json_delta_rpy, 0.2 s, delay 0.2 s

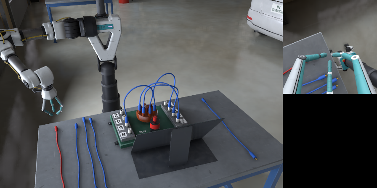R 311 -383 86, -20 -3 -98, -65 76 11, 23, tips 0 -18 199, 15 9 199, -16 9 199. Base. Camera 1531 -144 935, -82 21 -54, 25 97 -1

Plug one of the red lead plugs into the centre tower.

{"arm": {"position": {"x": 10.8, "y": -0.9, "z": -4.5}, "rotation": {"roll": -0.7, "pitch": 3.6, "yaw": 0.0}, "grip": 0.14}}
